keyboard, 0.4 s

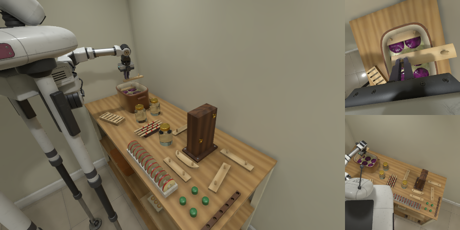R -383 402 1249, -20 94 26, 80 0 60, 9. Base. Camera 1456, -2 53 85, 100 4 0

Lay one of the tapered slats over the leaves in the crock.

> a49 f34 w14 q2 x9
